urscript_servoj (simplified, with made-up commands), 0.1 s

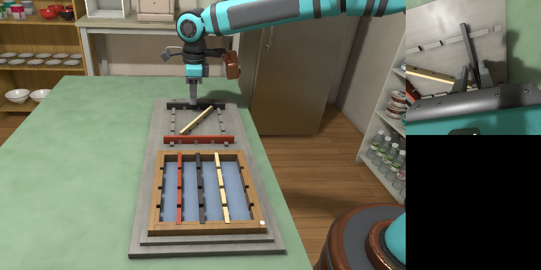R joints 4 16 91 0 73 156, 810 -57 853, 0 0 -100, 34 -94 0, 24. Camera 544 765 1264, 23 -81 -53, -96 -29 4
servoj([0.0760, 0.2842, 1.5840, -0.0006, 1.2669, 2.7163])
rq_move(199)

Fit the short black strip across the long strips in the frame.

servoj([0.0759, 0.2874, 1.6062, -0.0011, 1.2415, 2.7164])
